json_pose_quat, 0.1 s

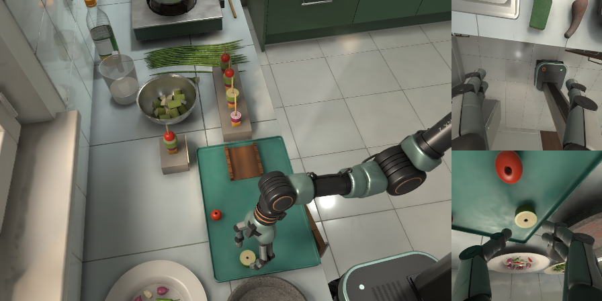R 630 -159 60, 32 21 -93, -44 89 5, 49, tips 0 -34 145, 12 33 146, -12 33 147. L 411 363 278, 0 0 -100, 0 -100 0, 126, tips 0 75 145, 12 -74 147, -12 -74 147. Base. Camera 734 153 1014, -10 -56 -82, -97 23 -3
{"right": {"position": [0.630, -0.159, 0.060], "rotation": [0.181, -0.220, 0.956, 0.066], "gripper": 0.049, "thumb": [0.000, -0.034, 0.145], "index": [0.012, 0.033, 0.146], "middle": [-0.012, 0.033, 0.147]}, "left": {"position": [0.411, 0.363, 0.278], "rotation": [0.000, 1.000, 0.000, -0.001], "gripper": 0.126, "thumb": [0.000, 0.075, 0.145], "index": [0.012, -0.074, 0.147], "middle": [-0.012, -0.074, 0.147]}, "base": [0.000, 0.000, 0.000]}

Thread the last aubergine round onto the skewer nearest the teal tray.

{"right": {"position": [0.630, -0.159, 0.052], "gripper": 0.050, "middle": [-0.012, 0.034, 0.147]}}
